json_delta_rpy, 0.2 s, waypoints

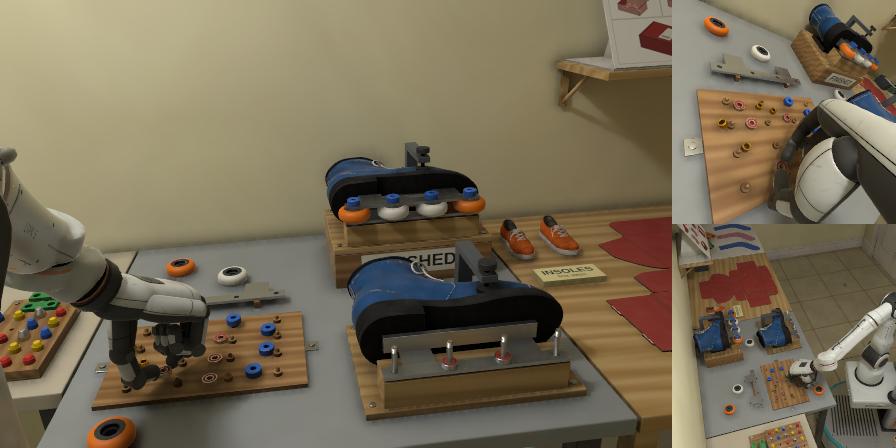R 489 151 25, 0 0 -100, 89 -46 0, 5, tips 24 46 155, 26 82 157, 9 63 90, -14 59 80, -31 59 72. Base. Camera -110 -239 516, 90 20 -38, 19 -98 -5

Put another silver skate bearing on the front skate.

{"arm": {"position": {"x": 2.8, "y": -28.2, "z": 20.5}, "rotation": {"roll": 0.0, "pitch": 0.1, "yaw": -0.4}, "grip": 0.00, "thumb": {"thumb_x": 0.8, "thumb_y": 5.0, "thumb_z": -2.0}, "index": {"index_x": 0.7, "index_y": -4.0, "index_z": -2.0}, "middle": {"middle_x": 0.0, "middle_y": 0.3, "middle_z": -0.1}, "ring": {"ring_x": 0.0, "ring_y": 2.0, "ring_z": -1.0}, "little": {"little_x": 0.7, "little_y": -0.5, "little_z": 0.5}}, "base": {"forward": -0.2, "left": 0.6, "turn_left": 0.0}}
